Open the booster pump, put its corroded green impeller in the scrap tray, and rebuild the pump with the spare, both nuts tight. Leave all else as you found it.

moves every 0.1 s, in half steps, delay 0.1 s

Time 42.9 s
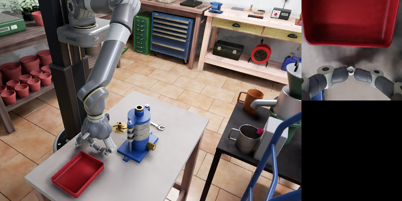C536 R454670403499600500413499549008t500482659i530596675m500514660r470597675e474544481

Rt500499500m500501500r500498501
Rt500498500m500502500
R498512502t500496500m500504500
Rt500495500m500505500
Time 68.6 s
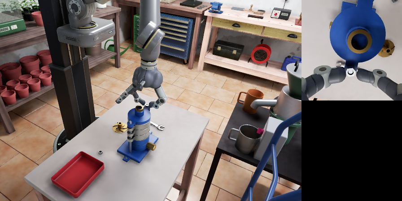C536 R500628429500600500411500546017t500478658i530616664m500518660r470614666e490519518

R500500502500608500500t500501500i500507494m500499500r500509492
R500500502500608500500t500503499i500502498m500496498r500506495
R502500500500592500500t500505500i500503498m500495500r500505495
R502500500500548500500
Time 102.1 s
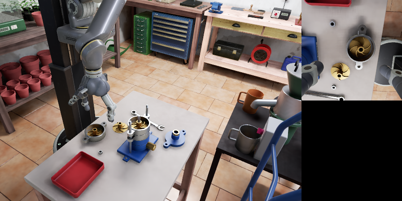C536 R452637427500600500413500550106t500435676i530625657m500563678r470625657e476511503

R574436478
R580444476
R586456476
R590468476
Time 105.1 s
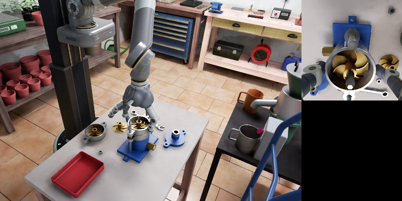C536 R493641416500600500413500550084t500443676i530615665m500550678r470614665e487528504

R500474500i500492505r500492505
R500462500i500492505r500492505e500486510
R500450500i500492505r500492505
R500432500i500492505r500492505
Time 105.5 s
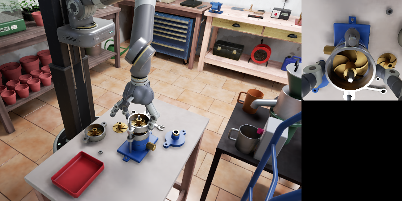C536 R493636416500600500413500550084t500443676i530605671m500550678r470605671e487527505

R498424500i500492504r500493503
R498424502
R498428504
R498436514500502500500i500497501r500498501
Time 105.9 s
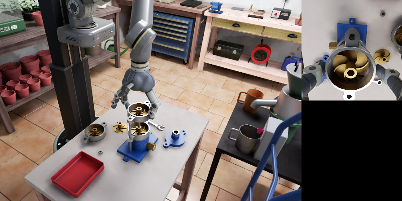C536 R493622416500600500413500550084t500443676i530597675m500550678r470597675e485520508

R498450524500504500500
R498462544500504500500
R496476564500504500500
R494496582500506500500
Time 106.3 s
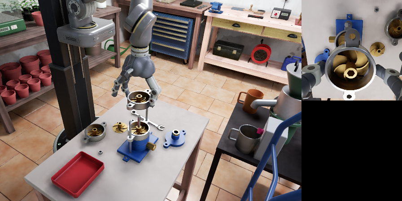C536 R493613423500600500415501552084t500443676i530594676m500550678r470595676e484512515

R494516594502508502500
R494530600502508502500
R494538598500508500500
R492546596500508500500
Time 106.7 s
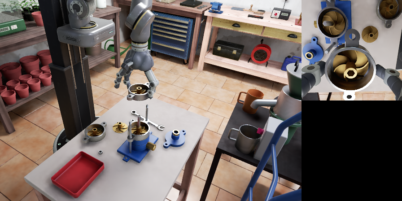C536 R491618443500600500418500557084t500443676i530594676m500550678r470595676e485505530

R492550594502508502500
R494554590502506502500
R494558586500506500500
R494560586500508500500
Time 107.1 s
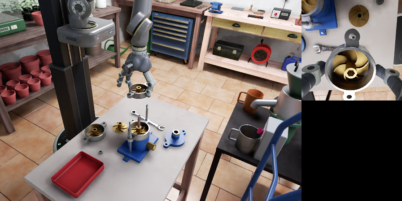C536 R490630463500600500421500561084t500443676i530594676m500550678r470595676e488505544

R494562582502508500500
R494568578502508500500
R494570574500508500500e522536538
R494574570500508500500e524542534
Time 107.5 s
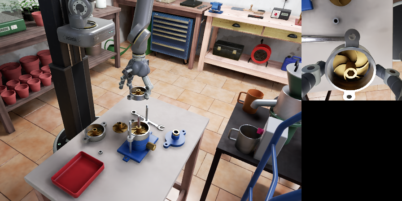C536 R489646481500600500425500566084t500443676i530594676m500550678r470595676e491509552

R496576562500506500500
R496566542500506500500
R496550522
R498532510
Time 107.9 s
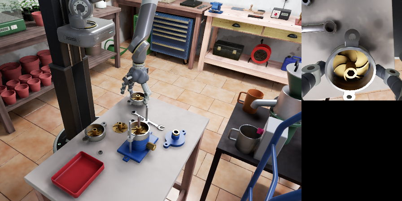C536 R488662492500600500429500570084t500443676i530594676m500550678r470595676e496519558

R500520504t500531496m500454488
R500510500t500514499m500478497
R498500500t500499500m500500501
Rt500499500m500502500
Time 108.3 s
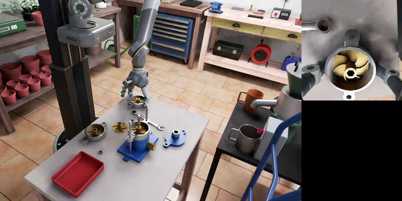C536 R488667493500600500429500570086t500442676i530594676m500550678r470595676e499523557

Rt500498500m500503500
Rt500497500m500503499
Rt500493501i500511494m500510500r500511494
Rt500489500i500520489m500510500r500517491
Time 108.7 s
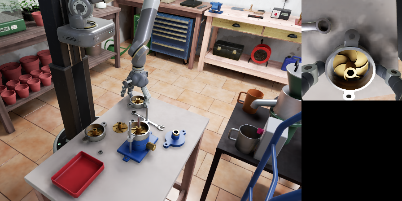C536 R488667493500600500429500570092t500439676i530594676m500554678r470595676e499523557

Rt500492500i500520489r500520488
Rt500497499i500515490m500503500r500516489
Rt500502499i500512491r500513490
Rt500504499i500509493r500509492
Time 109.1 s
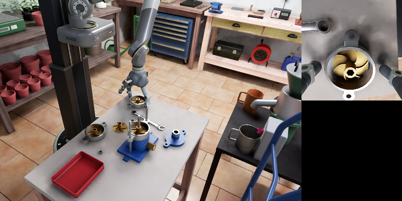C536 R488667493500600500429500570109t500431676i530616664m500563678r470616664e499523557

Ri500507495r500506495
R500498500t500502500
R500488500i500501499
R500476500
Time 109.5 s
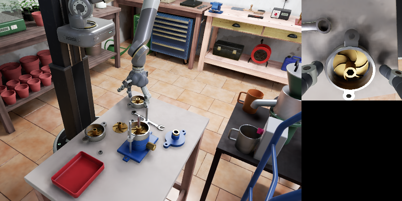C536 R488666493500600500429500570106t500434676i530624658m500563678r470624657e498523557

R500456498
R500438494i500502498
R502424480500496500500
R502416464500494500500
